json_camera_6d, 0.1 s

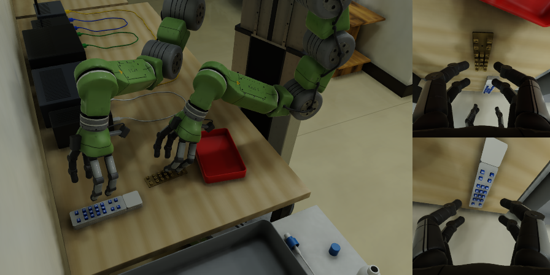R -270 109 872, -17 90 41, 71 40 -59, 69, tips 19 -43 146, 18 42 146, -18 43 146, -18 -42 146. L -103 63 1004, -47 80 38, 51 59 -63, 43, tips 19 30 146, 18 -30 146, -18 -29 146, -18 30 146. Base. Camera 1555, 4 -75 -66
{"right": {"position": [-0.270, 0.109, 0.872], "rotation": [0.686, -0.190, 0.702, 0.708, 0.395, -0.585], "gripper": 0.069, "thumb": [0.019, -0.043, 0.146], "index": [0.018, 0.042, 0.146], "middle": [-0.018, 0.043, 0.146], "ring": [-0.018, -0.042, 0.146]}, "left": {"position": [-0.103, 0.063, 1.004], "rotation": [0.724, 0.101, 0.683, 0.509, 0.590, -0.627], "gripper": 0.043, "thumb": [0.019, 0.030, 0.146], "index": [0.018, -0.030, 0.146], "middle": [-0.018, -0.029, 0.146], "ring": [-0.018, 0.030, 0.146]}, "base": [0.000, 0.000, 0.000]}

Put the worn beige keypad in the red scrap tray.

{"right": {"position": [-0.273, 0.081, 0.852], "rotation": [0.474, -0.067, 0.878, 0.845, 0.315, -0.432], "gripper": 0.069, "thumb": [0.019, -0.042, 0.146], "index": [0.018, 0.042, 0.146], "middle": [-0.018, 0.043, 0.146], "ring": [-0.018, -0.042, 0.146]}, "left": {"position": [-0.104, 0.063, 1.004], "rotation": [0.723, 0.101, 0.683, 0.509, 0.589, -0.627], "gripper": 0.043, "thumb": [0.019, 0.029, 0.146], "index": [0.018, -0.029, 0.146], "middle": [-0.018, -0.029, 0.146], "ring": [-0.018, 0.029, 0.146]}, "base": [0.000, 0.000, 0.000]}
